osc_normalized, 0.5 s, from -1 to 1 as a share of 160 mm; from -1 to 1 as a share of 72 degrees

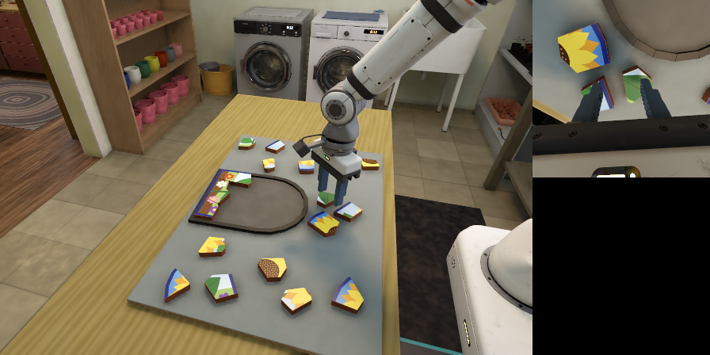R 446 -87 58, 0 0 -100, 71 -71 0, 48. Camera 423 511 539, 23 -77 -60, -96 -28 -1

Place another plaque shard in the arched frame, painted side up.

[-0.256, 0.049, -0.075, -0.002, -0.003, 0.110, 0.13]
